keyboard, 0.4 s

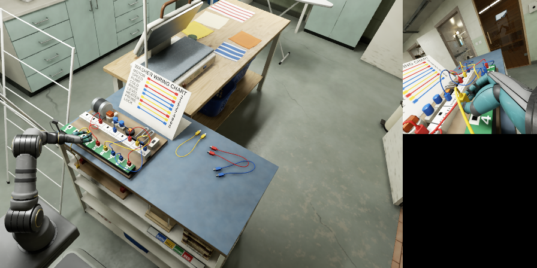R -446 1148 995, 51 35 79, 84 0 -55, 12, tips 12 24 105, 18 48 106, 3 50 105. Base. Camera 2156, 9 73 68, 99 -12 0

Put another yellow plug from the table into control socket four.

> a1 f20 k1 e1 j3 x12 thumb -1 1 0
